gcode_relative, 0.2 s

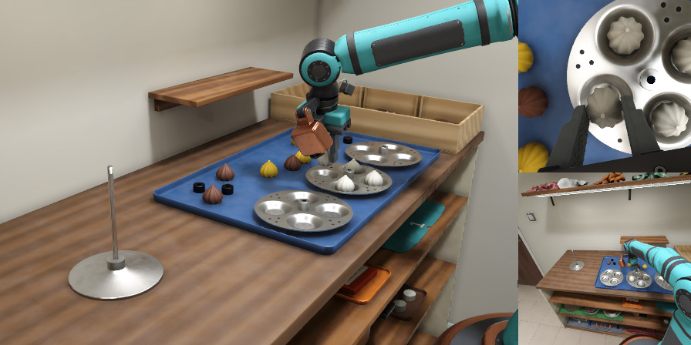R 547 216 68, 4 -24 -97, -99 -17 0, 34. Camera -189 1239 492, 63 -69 -35, -73 -69 3

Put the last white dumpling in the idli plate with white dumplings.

G91 G1 X0.1 Y0.3 Z-19.0 A0.0 B0.0 C0.0 S33.2
